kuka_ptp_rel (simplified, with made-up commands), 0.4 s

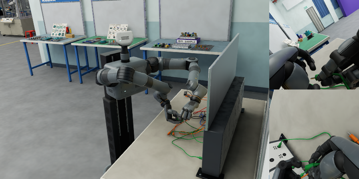R joints 108 28 -104 107 -130 75 86, 540 45 143, 96 27 -10, 3 -43 -90, 0, tips 16 39 123, 25 60 125, 6 45 122, -14 43 57. L joints 68 66 -68 106 124 -34 -36, 569 42 145, 0 -36 -93, -32 88 -34, 20, tips 18 -20 107, 26 -67 109, 6 -44 74, -13 -40 66. Torso joints 661. Base. Camera 1465 -947 921, -75 54 -39, 60 80 -6

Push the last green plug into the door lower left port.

R: PTP_REL {A1 0.95, A2 2.25, A3 -1.69, A4 -1.94, A5 0.48, A6 -4.08, A7 -7.24}
L: PTP_REL {A1 3.31, A2 11.95, A3 -2.88, A4 6.83, A5 -3.94, A6 -1.21, A7 9.39}
L: GRIP(15.3)
L: SET_thumb({thumb_x -0.3, thumb_y -3.4, thumb_z 0.8})
L: SET_middle({middle_x 0.0, middle_y 0.1, middle_z 1.0})
SET_torso({t1 1.6})
